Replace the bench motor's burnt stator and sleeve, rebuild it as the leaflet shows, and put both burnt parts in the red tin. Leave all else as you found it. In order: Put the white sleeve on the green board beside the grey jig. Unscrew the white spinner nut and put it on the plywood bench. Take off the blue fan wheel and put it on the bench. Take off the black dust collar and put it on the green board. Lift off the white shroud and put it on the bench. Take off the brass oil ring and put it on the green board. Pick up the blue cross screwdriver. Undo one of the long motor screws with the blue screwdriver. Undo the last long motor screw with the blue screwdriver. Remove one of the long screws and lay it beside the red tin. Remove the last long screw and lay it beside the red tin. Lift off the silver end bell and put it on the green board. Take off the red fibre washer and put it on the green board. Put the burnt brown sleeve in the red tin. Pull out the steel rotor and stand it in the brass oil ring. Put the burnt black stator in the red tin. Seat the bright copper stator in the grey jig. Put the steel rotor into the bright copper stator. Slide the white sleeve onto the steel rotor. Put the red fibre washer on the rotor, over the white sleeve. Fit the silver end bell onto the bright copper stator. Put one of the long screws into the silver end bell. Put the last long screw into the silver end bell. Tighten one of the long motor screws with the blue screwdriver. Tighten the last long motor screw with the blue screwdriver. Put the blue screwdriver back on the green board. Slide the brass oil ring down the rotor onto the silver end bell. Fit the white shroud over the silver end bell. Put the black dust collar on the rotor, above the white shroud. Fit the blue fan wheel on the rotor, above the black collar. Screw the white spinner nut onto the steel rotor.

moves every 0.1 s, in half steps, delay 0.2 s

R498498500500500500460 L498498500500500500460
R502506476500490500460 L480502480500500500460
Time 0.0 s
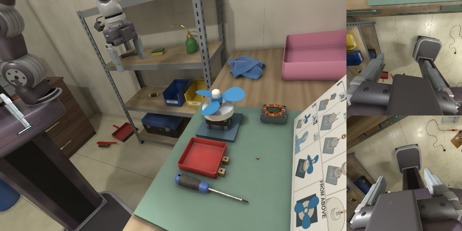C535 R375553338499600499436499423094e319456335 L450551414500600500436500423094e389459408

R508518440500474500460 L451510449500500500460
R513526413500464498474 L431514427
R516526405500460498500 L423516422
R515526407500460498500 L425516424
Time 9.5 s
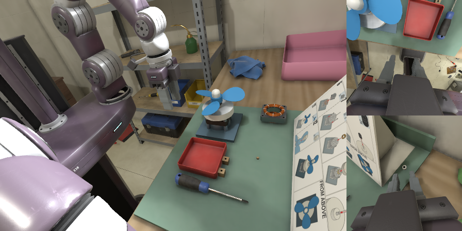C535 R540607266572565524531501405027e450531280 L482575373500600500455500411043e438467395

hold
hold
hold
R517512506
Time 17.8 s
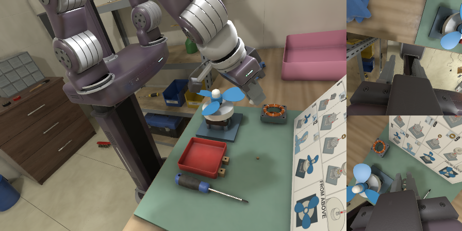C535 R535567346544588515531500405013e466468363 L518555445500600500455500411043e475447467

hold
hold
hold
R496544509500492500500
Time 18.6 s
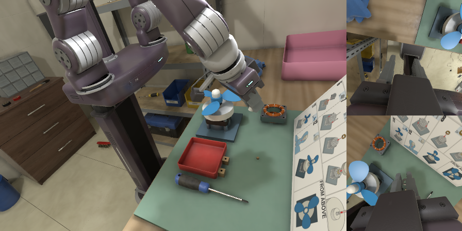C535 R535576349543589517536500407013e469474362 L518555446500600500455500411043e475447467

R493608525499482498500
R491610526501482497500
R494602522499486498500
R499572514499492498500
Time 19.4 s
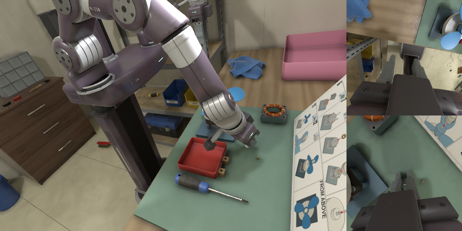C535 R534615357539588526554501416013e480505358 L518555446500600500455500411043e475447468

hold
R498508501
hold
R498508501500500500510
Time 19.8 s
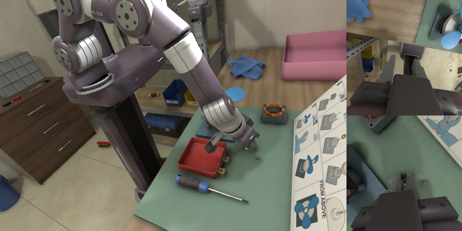C535 R534618357540588526554500416013e481507358 L518555446500600500455500411043e475447467

R498508501500500500507
R500504500
hold
hold
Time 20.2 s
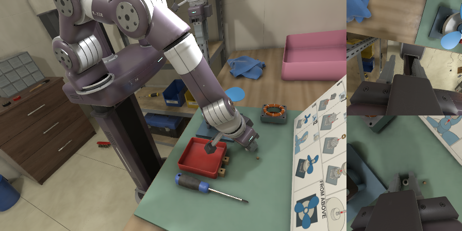C535 R534618357540588526554500416020e481508358 L518555446500600500455500411043e475447467

hold
R486470492 L499506478500538500500
R471436484500500500480 L499512457500576500500e524502477
R467410494501498497500e479454496 L497514446500592500500e529502470
R466400510504496495500e463412507 L495514446500596500500e517504481
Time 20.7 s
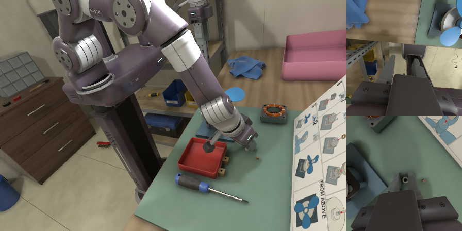C535 R532615356540588525554500416019e480506358 L519556443500600500440500420043e476448467

R464396518506496494500 L496516447498596501500
R462396522506496494500 L497516446498594501500
R459400525508494493500 L499514445497594499500
R454410528508494491500 L499516445497594499500
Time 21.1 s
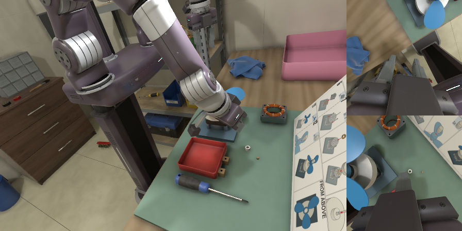C535 R524592358543586529556500417000e468484360 L518560430500600501401500484043e482450459

R437438538513492486500 L497516446497594499500
R416470547516490484500 L497514446500594500500
R406492553517490481500 L497514446500596500500
R404500554516490479500 L497516446498596501500
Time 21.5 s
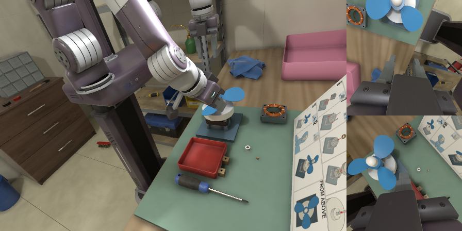C535 R512579365549579537560501420000e454474365 L518564418500600501413500550043e486453451

R406508553516490479500e458514491 L499516445497594499500
R413512549515490482500 L499516445497594499500
R445508533509494488500 L499516445498594501500
R478502515 L499516445498594501500
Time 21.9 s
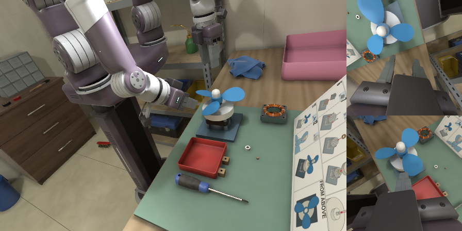C535 R495580375557568547564500423000e446475365 L518567408500600501457499590043e488456445

L499514445497594499500
L499514445497594499500
L500514447498594501500
L497514451498588501500
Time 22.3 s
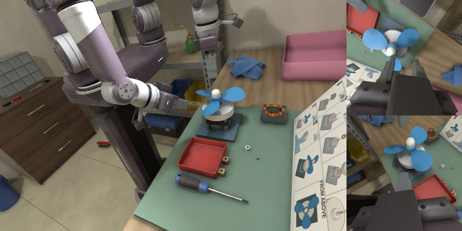C535 R490581377558564550565500424000e443477363 L518570396500600501523499597043e490461436

L497510470497556499500
L499502489497522499500
hold
hold
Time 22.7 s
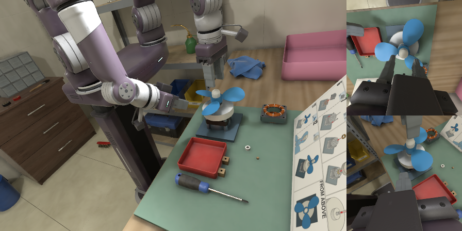C535 R490581377558564550565500424000e443477363 L518573388500600500568500574043e492466430

hold
hold
R499500503 L499500503
L500500504
hold
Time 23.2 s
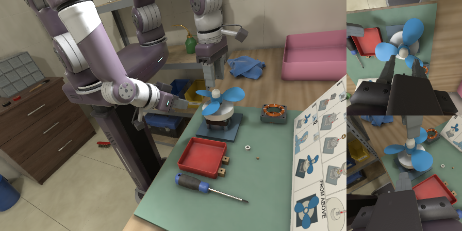C535 R490581377558564550565500424000e443477363 L518573388500600500568500573043e492466430

R501498502
L498498504
hold
R506510510 L497516502
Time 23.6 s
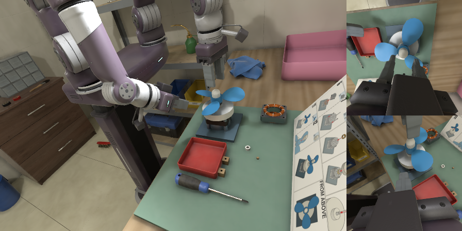C535 R490581377558564550565500424000e444477363 L518573388500600500568500573043e492466430

R518528524 L493548499
R530540533 L493560499
R536542535500500500500 L496544500
R531536531 L498522501
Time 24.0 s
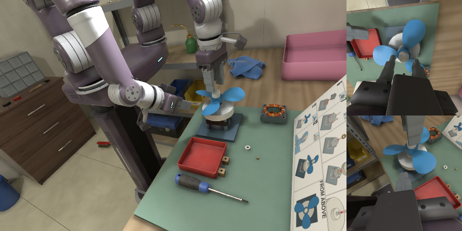C535 R493585380558564550566500425000e446480363 L517579388500600500568500573043e493468428

R520524523
R510512513 L498500504499500498460
R503504505 L498498504500500500460
L498498501500500500463
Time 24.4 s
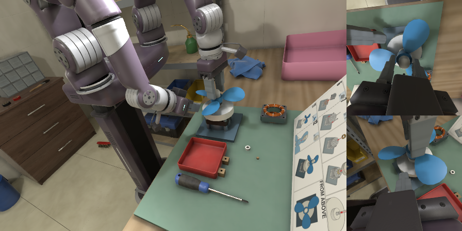C535 R499591386558564551566500425000e452487366 L517584388500600500568500573043e494472425

hold
hold
hold
L498498501500474500500
L498498501500426500500
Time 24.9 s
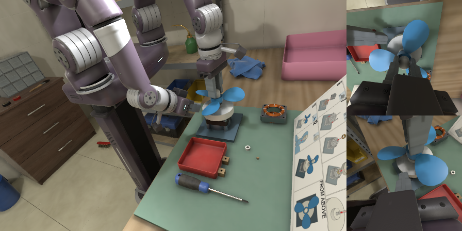C535 R499592386558564550566500425000e453488366 L517584388500600500568500573027e494472425

L499498503500392500500
L499498503500380500500
L499498503500380500500
L499498503500378500500
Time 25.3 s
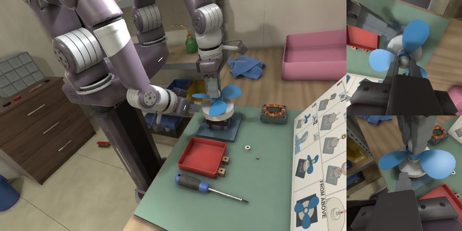C535 R499592386558564550566500425000e453488366 L517584388500600500528500596027e494472425

L499498503500380500500
L498498501502380499500
L499498503502380499500
L499498503500378500500
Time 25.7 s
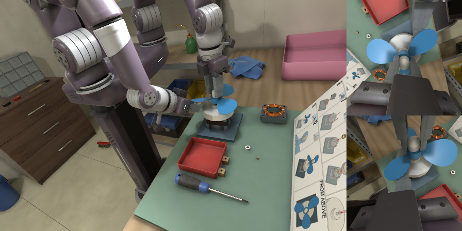C535 R499592386558564550566500425000e453488366 L517584388500600500435500576027e494472425

L498498504500378500500
L498498504500380500500
L498498504500380500500
L498498504500378500500
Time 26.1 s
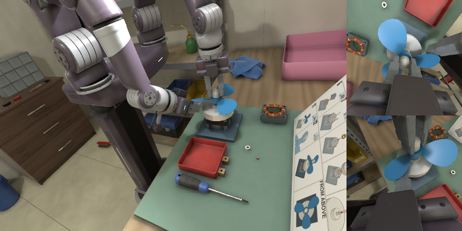C535 R499592386558564550566500425000e453488366 L517584388500600500400500498027e494472425

L498498504501380502500
L497498502501378502500
L497498502500380500500
L497498502500380500500
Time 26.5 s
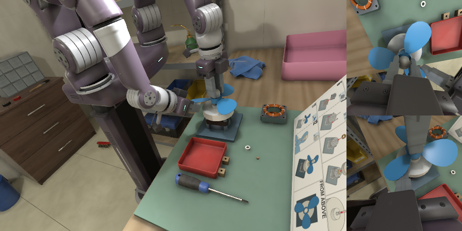C535 R499592386558564550566500425000e452488366 L517584388500600500430500429027e494472425

L497498502500380500500
L497498502500380500500
L497498502500378500500
L497498502500380500500
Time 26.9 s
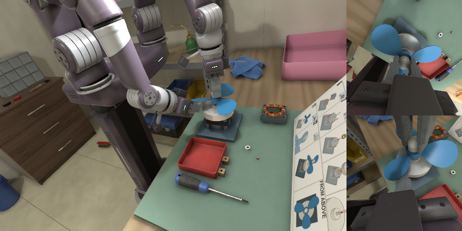C535 R499592386558564550566500425000e453488366 L517584388500600500510500401027e494472425

L497498502500380500500
R499498503 L497498502500378500500
L497498502500378500500
L497498502499380498500
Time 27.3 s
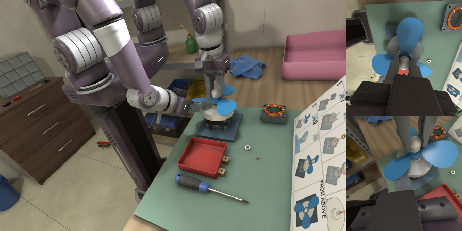C535 R499592386558564550566500425000e453488366 L517584388500600500583500445027e494472425

L497498502499406498500
L498498501500452500500
hold
hold
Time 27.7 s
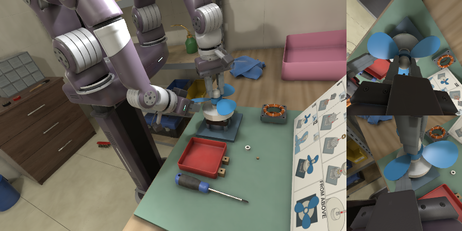C535 R499592386558564550566500425000e453488366 L517584388500600500597500524027e494472425

hold
L498498501497500499511
hold
L498498504500500500500
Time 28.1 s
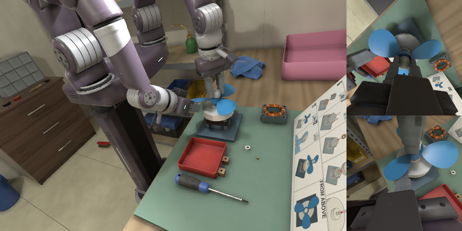C535 R499592386558564550566500425000e453488366 L517584388500600500596500529035e494472425

L499498503
L499498503500528500500
L498498501500574500500
L498498501500608500500
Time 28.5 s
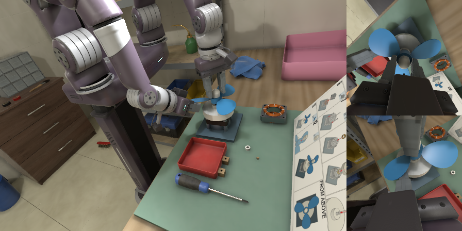C535 R499592386558564550566500425000e453488366 L517584388500600500598500522038e494472425

L499498503500620500500
L499498503500622500500
L499498503498622501500
L498498501498622501500
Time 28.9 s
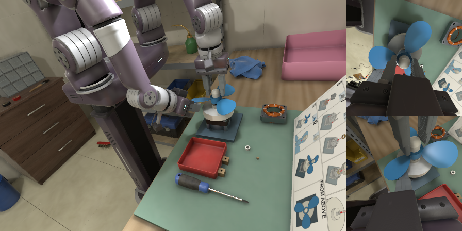C535 R499592386558564550566500425000e453488366 L517584388500600500582500443038e494472425

L499498503500622500500
L498498501500622500500
L498498501500622500500
L499498503500620500500
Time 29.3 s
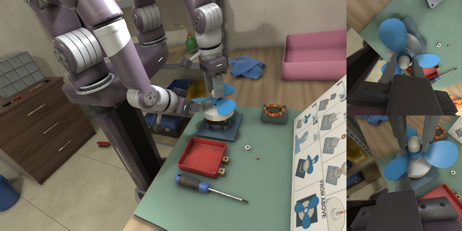C535 R499592386558564550566500425000e453488366 L517584388500600500518500402038e494472426

L499498503500622500500
L499498503500622500500
L498498501500622500500
L498498501500622500500
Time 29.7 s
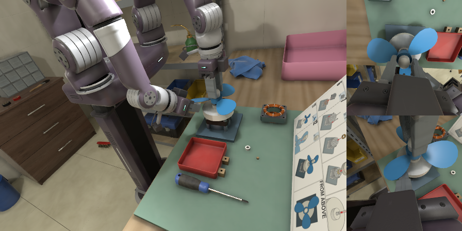C535 R499592386558564550566500425000e453488366 L517584388500600500435500424038e494472426

L499498503500622500500
L499498503500622500500
L499498503500622500500
L498500501500622500500
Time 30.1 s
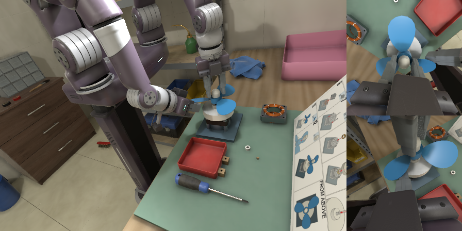C535 R499592386558564550566500425000e453488366 L517584388500600500401500514038e494472426

L498500501500622500500
L499498503500620500500
L498498504499620498500
L498498504497594499463
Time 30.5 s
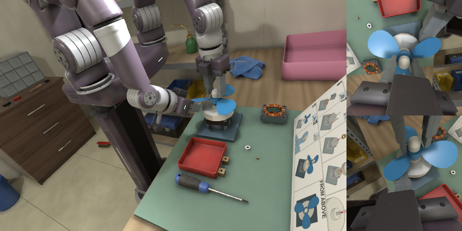C535 R499592386558564550566500425000e453488366 L517584388500600501440499580038e494472425

L499498503500548500500
L499498503500514500500
hold
L498498501500472500500
